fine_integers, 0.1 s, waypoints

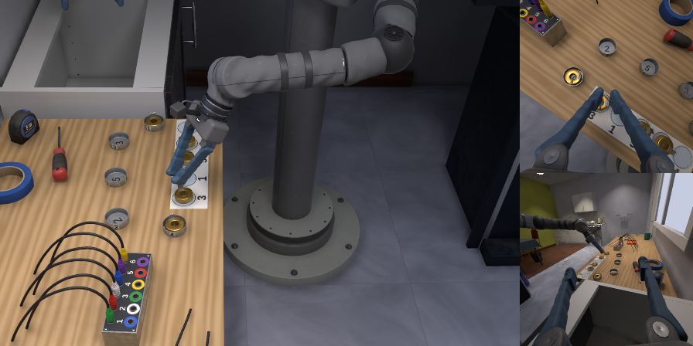R 470 -379 224, 55 83 -7, 84 -54 10, 124. L 727 91 67, 47 -25 -85, -48 -88 -1, 13. Camera 1475 759 983, -63 -39 -67, -55 83 4
47044,-37915,22365,-16648,-10109,-16416,12400,72687,9068,6718,28126,-7156,8108,1300

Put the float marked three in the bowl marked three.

47057,-37895,22364,-16657,-10110,-16411,12400,71770,8610,6289,28064,-7195,7981,1300
